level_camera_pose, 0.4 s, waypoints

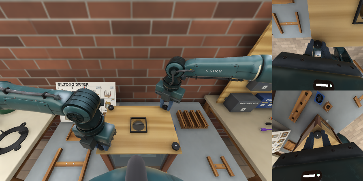R 139 390 346, 0 100 0, 81 1 -59, 26. L -120 391 166, 0 100 0, 97 0 -26, 26. Base. Head 0 40. Camera 710, 0 64 77, 100 0 0
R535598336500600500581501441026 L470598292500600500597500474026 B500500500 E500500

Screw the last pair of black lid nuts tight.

R535598336500600500499500400016 L470598292500600500535500406016
